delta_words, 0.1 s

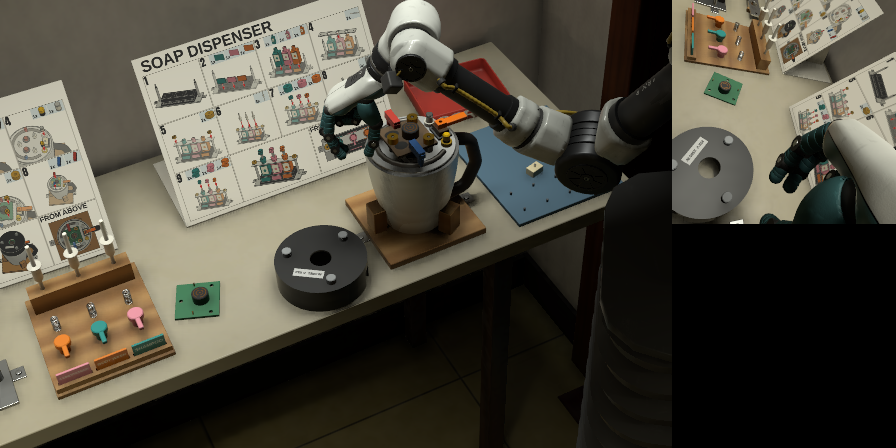R -56 1128 1317, 4 99 -12, -98 6 18, 25, tips 15 25 124, 24 66 125, 6 66 125, -10 40 66, -21 39 59. Base. Camera 2150, -5 70 71, 100 7 0

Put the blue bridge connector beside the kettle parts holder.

R right 39 up 15 away 8 tipaway 2 ccw 15 tipleft 3 close 7t500505500i500498500m500499500r500500500l500501500 B500500500
